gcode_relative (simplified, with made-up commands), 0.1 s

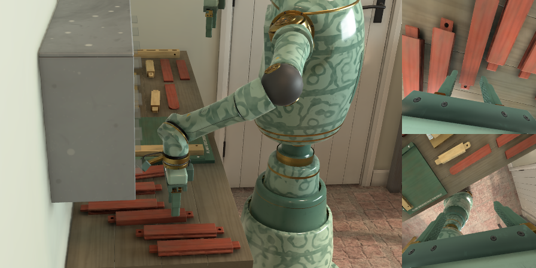R 333 -241 286, 0 0 -100, 0 -100 0, 110. L 319 518 36, 1 0 -100, 30 -95 0, 52. Base. Camera 102 1762 867, 11 -89 -44, -99 -14 4

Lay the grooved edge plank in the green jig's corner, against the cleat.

T2 G91 G1 X-0.4 Y0.4 Z-8.1 A0.2 B0.0 C0.0 S51.9
